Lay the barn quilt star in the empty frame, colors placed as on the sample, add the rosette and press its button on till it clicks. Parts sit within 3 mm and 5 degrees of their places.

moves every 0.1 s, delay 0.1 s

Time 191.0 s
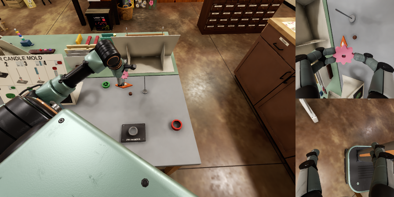C555 R545731155455578457416478550126t500425646i512574647m488574647e546614155 L468627374507590542491543410039t500528629i512472630m488473630e402598307 E532555

B500502502
B498509509
L500500499 B495520518
B492531529
L494501501 B490540538
B487548546
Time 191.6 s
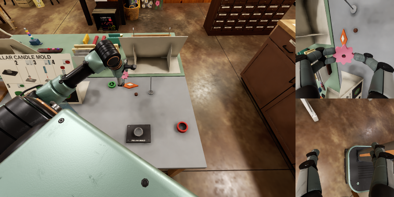C555 R544731156454578457416478550126t500425646i512574647m488574647e544614157 L468627374507590542491543410039t500528629i512472630m488473630e397598307 E532555

B485556553
B483561559
B481565563
B480568567
B480568567
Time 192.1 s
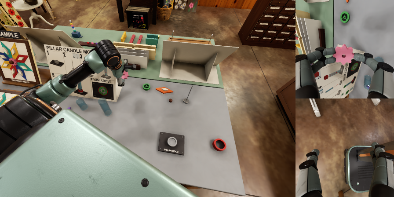C555 R545731155455578457416478550126t500425646i512574647m488574647e544614157 L468627374507590542491543410039t500528629i512472630m488473630e395598305 E532555

B480568566
B481566564
B483560559
B485555553
B487547545
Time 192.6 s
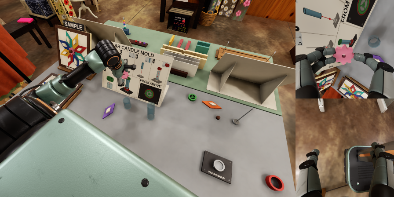C555 R546730155455578457416479550126t500425646i512574647m488574647e546614156 L469627374507590542491542410039t500528629i512472630m488473630e399598305 E532555

B489539538
B492529529
B495520519
B498509509
hold
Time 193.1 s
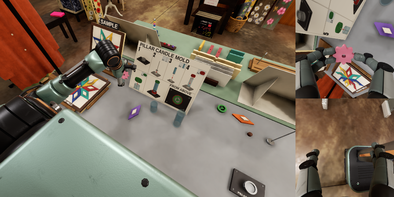C555 R546730155455578457416479550126t500425646i512574647m488574647e548614155 L469627373508590542491543410039t500528629i512472630m488473630e403598307 E532555

L504499499500499501500
hold
hold
hold
hold
